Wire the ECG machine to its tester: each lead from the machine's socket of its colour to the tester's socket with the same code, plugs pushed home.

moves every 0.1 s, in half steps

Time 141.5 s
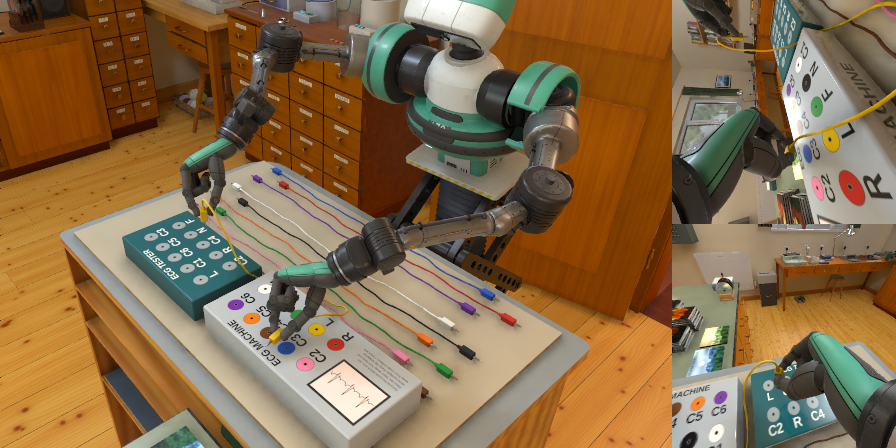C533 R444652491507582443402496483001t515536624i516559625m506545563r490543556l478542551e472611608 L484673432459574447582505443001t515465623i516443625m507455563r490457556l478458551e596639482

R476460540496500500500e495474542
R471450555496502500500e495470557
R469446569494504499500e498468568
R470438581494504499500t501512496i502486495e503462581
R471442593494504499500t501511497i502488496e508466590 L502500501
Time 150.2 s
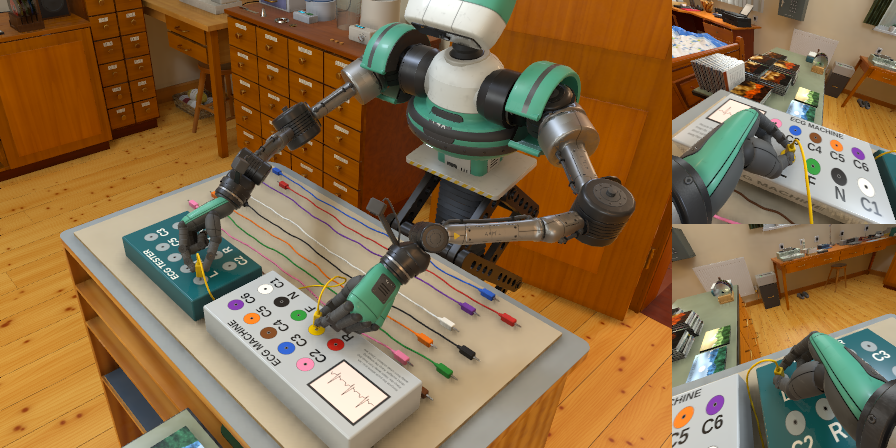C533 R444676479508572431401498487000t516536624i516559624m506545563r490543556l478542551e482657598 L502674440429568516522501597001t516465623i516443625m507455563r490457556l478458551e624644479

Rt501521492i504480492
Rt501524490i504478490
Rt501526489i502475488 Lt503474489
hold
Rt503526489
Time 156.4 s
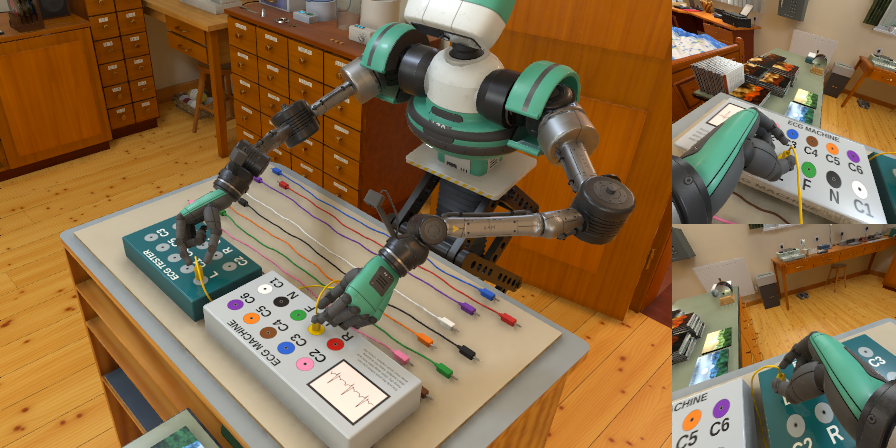C533 R444672479508572431401499487008t516530624i515564625m506543570r490541563l479540556e482655597 L501670441429569516522500597010t515471624i515435626m506457570r490459563l478460556e623642479

Rm500500502r500500502l500500502 L502496501m500500502
Rm500500502 Lm500500502r500500502l500500502
Rm500500502r500500502l500500501 Lm500500502r500501501
Rm500500502l500500501 Lm500500502
Ll501501501
Rt499506500i500495500l501499501
hold
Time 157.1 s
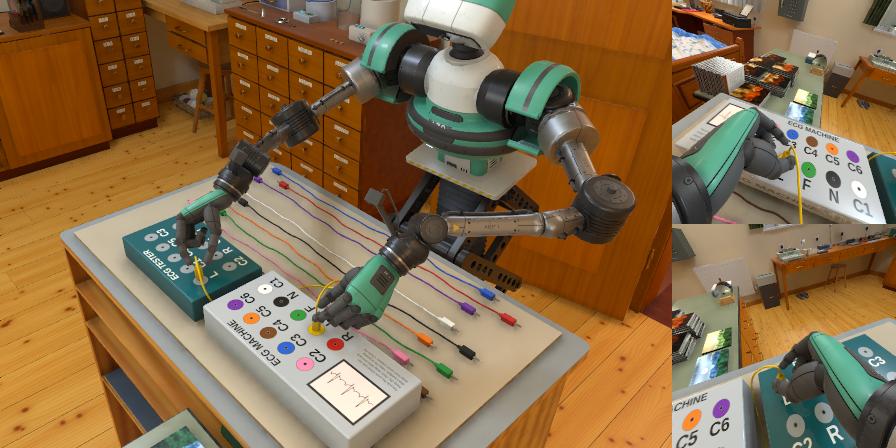C533 R444672479508572431401499487007t515531625i515563626m506543574r490541566l478539559e482655597 L501670441429569516522500597009t515471625i515436626m506457574r490460566l479461560e623642479

Rt499506500i500495500
Rt500506500i501495500
Rt500505500i501495500
Rt500506500i501494500
Rt500506500i500494500
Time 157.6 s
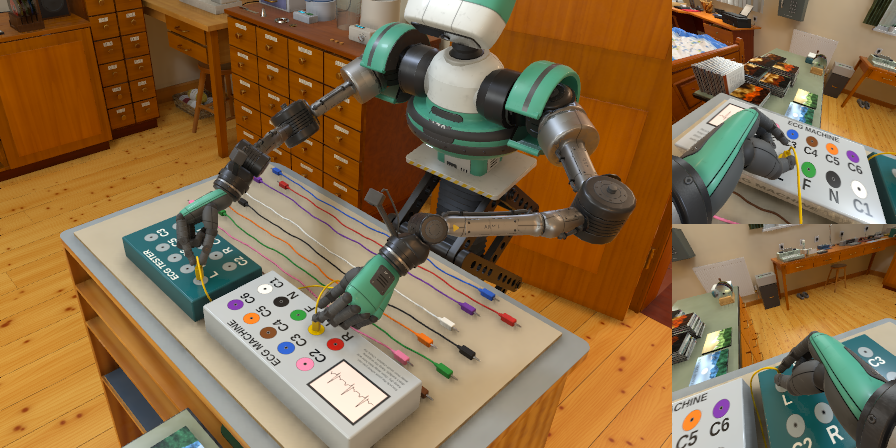C533 R444672479508572431401499487000t515540625i516556626m506543574r490541566l479539560e482655597 L501670441429569516522500597009t515471625i515436626m506457574r490460566l479461560e623642479

Rt500503499i500497499
Rt501510497i502491497m500500499r500500499l500500499
R500504500t501513496i502490497m500500497r500500497l500500498
Rl500500497
R500504500m500500497r500500497
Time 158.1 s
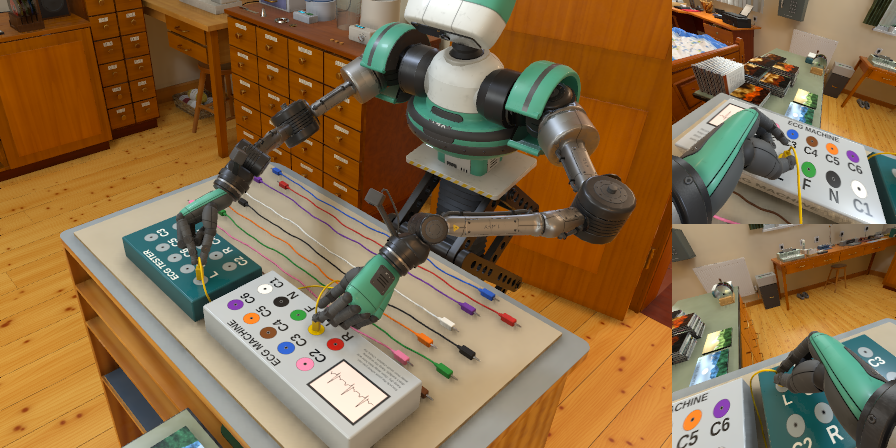C533 R444672479508572431401499487000t515540626i517553626m506543572r490541564l479539558e482655597 L501670441429569516522500597009t515471625i515436626m506457574r490460566l479461560e623642479

R500510500m500500497r500500497l500501498
R500518500r500501498
R500526500l500501499
R499534502
R499542502
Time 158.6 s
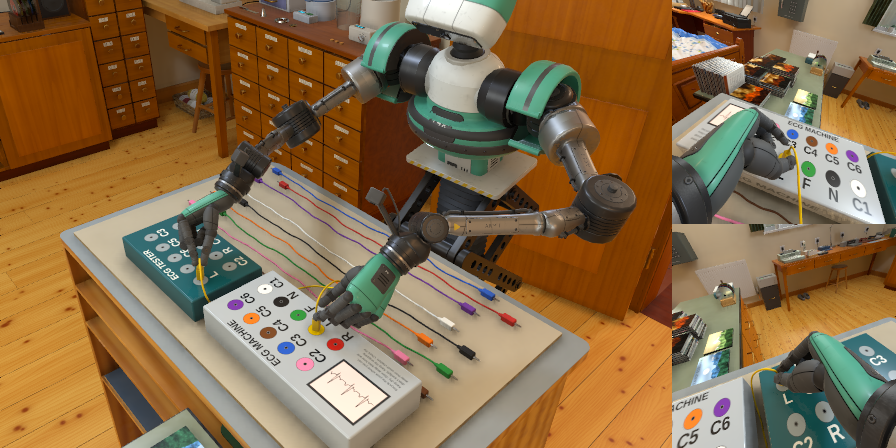C533 R444672479508571430401498487000t516540626i517553626m507543569r490541561l478540555e482656598 L501669441429568516522500597009t515471625i515436626m506457574r490460566l479461560e623642479

R501550503
R500550504
R496544505
R494542499
R493534492
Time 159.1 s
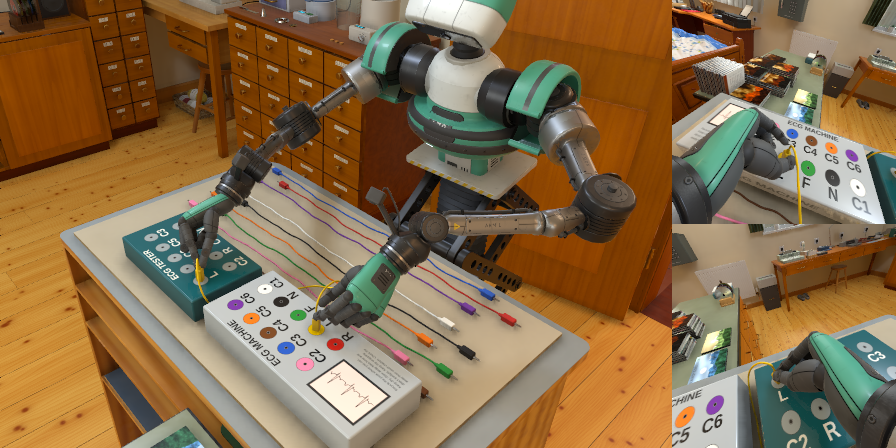C533 R444675480508570429401498487000t519542625i518551625m507543569r490541561l478540555e482658600 L501669441429569516522500597009t515471625i515436625m506457574r490460566l479461560e623642479

R494534488
R500534487
R502534487
R502534492
R501536494
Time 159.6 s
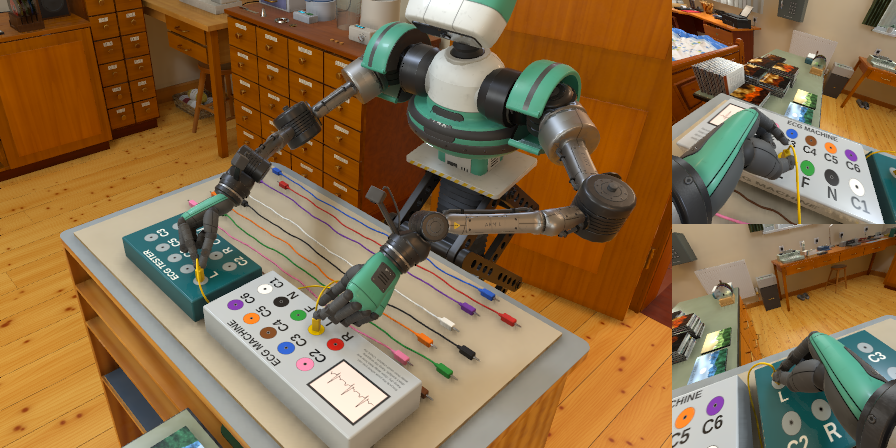C533 R444675480508570429401498487000t519541626i517551626m507543569r490541561l478540555e482658599 L501669442429568516522501597009t515471625i515436625m506457574r490460566l479461560e623642479

Ri501492497
hold
hold
hold
R500526491t497509497i500494498
R501516489t496501499i499501500m500500502r500500502l500500501
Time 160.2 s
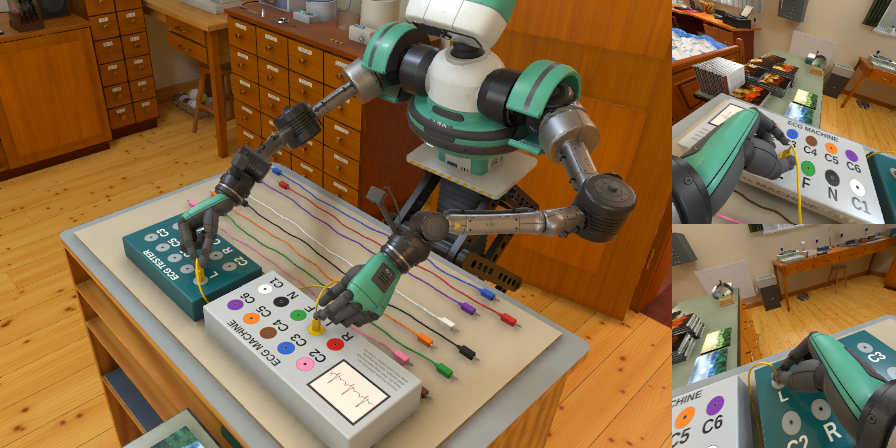C533 R444675480507571430401498487000t519542625i517551626m507543569r490541561l478540555e482658599 L502669441429568516522501597009t515471625i515436626m506457574r490460566l479461560e623642479

R501506489t496492499i498510500m500500505l500500502
R502496492t497489499i498512500m500500505r499500503
R502488496t497487499i498514500l500500502
R501478507t498488500r500500502
R499472520t500496500i500502500e486488515
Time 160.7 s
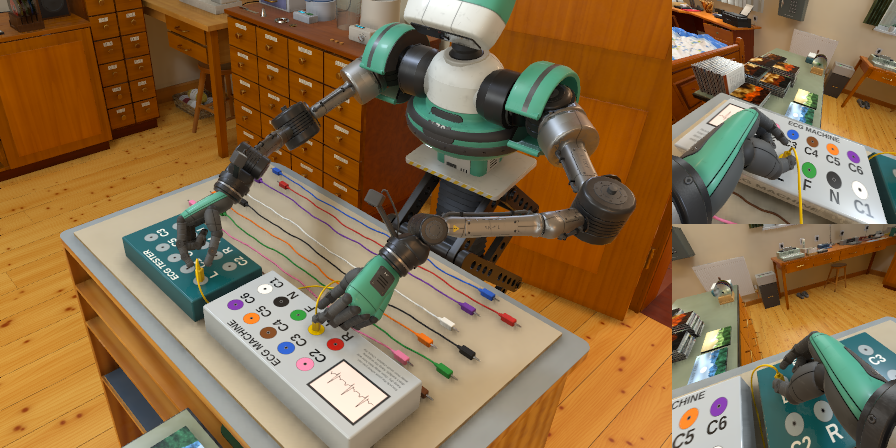C533 R444673479508572431401499487010t515529624i515564625m507543574r490541564l478540558e482657598 L501670440429569516522500598009t515471625i515436625m506457574r490460566l479461560e624642478

R498472523t500501500r500499501l501499501
R498482517r500499501
R498492508
hold
hold
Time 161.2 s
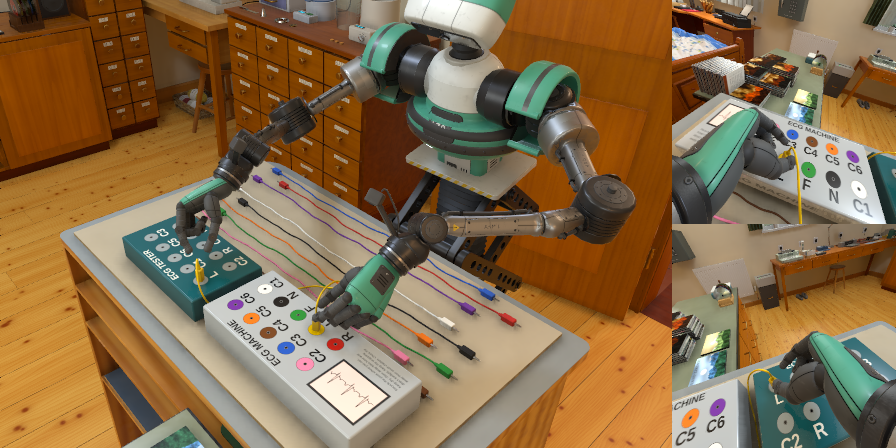C533 R443668483508572431401499487009t515530624i515564625m507543574r490540566l479539559e480655602 L501670441429569516522500597009t515471625i515436626m506457574r490460566l479461560e624642479

hold
hold
R502500501
R499498511t500496500i499503500 Lt500503500i500497500
R494496530
R487492558507498503500i500503500 Li500497500
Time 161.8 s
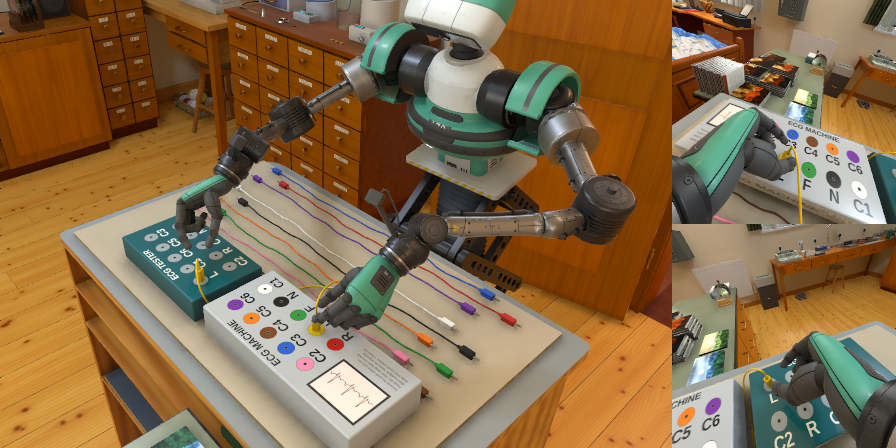C533 R442668487508572432401499487013t515527624i515566625m507543574r490540566l479539559e479656604 L501670441429569516522500597013t515473625i515434625m506457574r490460566l479461560e623642479

R482490589521494508500 L501498503
R478486600533490514500 L502496501
R480488597541486517500 L503492499
R483488591546484520500e477460549 L510484498
R482488589549484519500 L522474495
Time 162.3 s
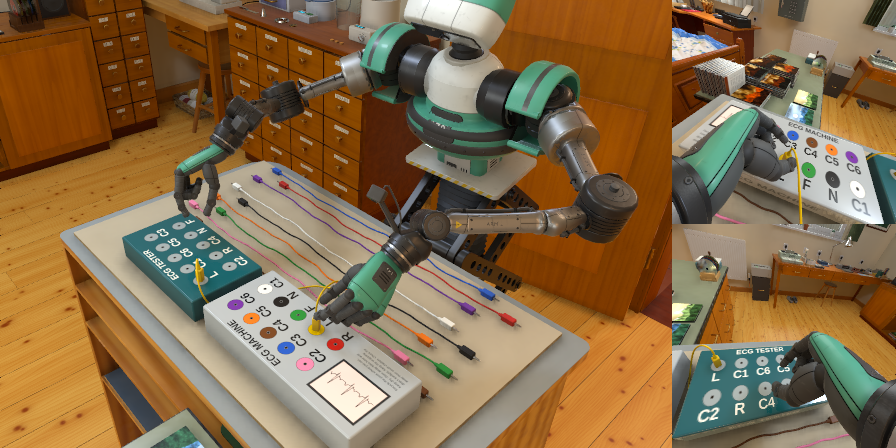C533 R436666513501591459404490475014t515526624i515567625m507543574r490540566l479539559e473650620 L502667441429569516522500597014t515473625i515433626m506457574r490460566l479461560e624641478

R482488589549484519500 L535462492494504488500
R484490588549484519500 L540450495484510472500
R484490588546484520500 L538444500478512463500
R484492588546484520500 L530446508475514459500
R482492589547484518500 L529458514476514457500
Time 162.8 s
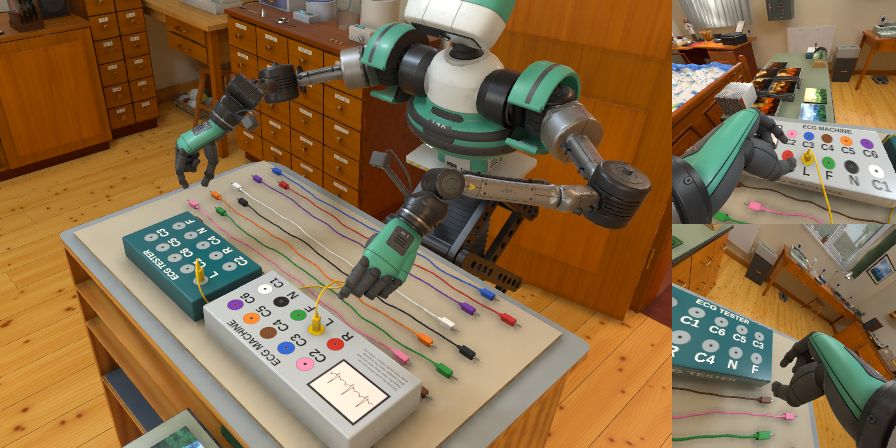C533 R431663538486599500411487457014t515526624i515567625m507543574r490540566l479539559e470642631 L513655440452587509532508594014t515473625i515433626m506457574r490460566l479461560e627633477

R482492587549486519500 L537474516476514457500
R482496587548486521500 L545490513474514457500e501470498
R484502588546484520500 L548504510474514457500
R485522577546486520500e504484542 L548514507476514457500
R486554557547486518500 L546522507476514457500
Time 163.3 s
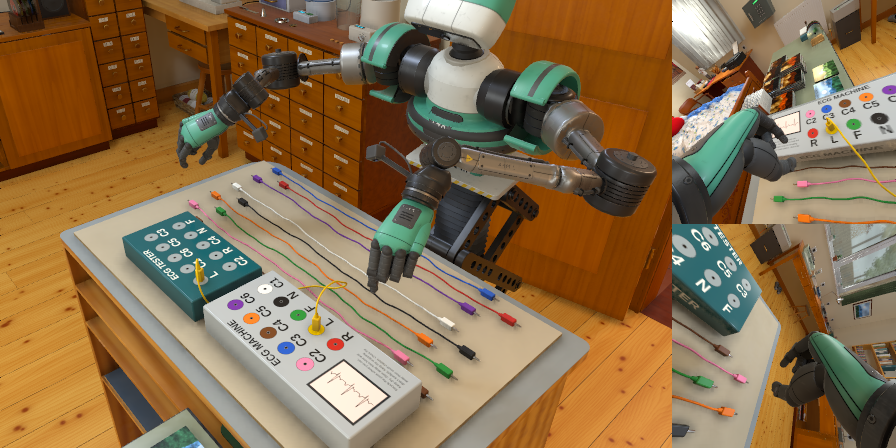C533 R426666562465586537420493440014t515526624i515567625m507543574r490540566l479539559e470637642 L526655443490599491548513587014t515473625i515433626m506457574r490460566l479461560e627627477

R486576533542486518500 L542532505476514457500
R491586509535488515500 L537540502476512457500
R495578496524492509500 L528544502476512457500
R496560494513498506500 L519550502476514457500
R497540496504500502500 L510556503476514457500
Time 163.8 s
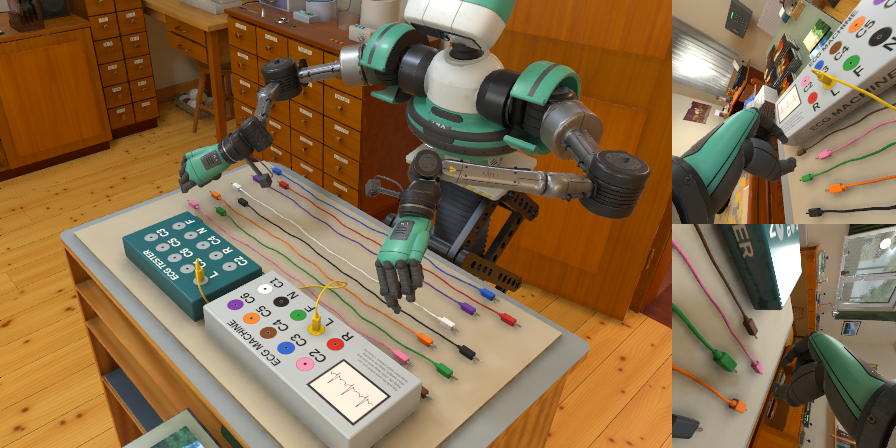C533 R423684564454572552425500434014t515526624i515567625m507543574r490540566l479539559e471643640 L535666442525592469563509577014t515473625i515433626m506457574r490460566l479461560e625627477

R498522499 L501560503475514459500e461506499
R500510500 L495560502476514462500
R500504500 L494554499479512465500
L494550499486508473500
L494546499492504485500
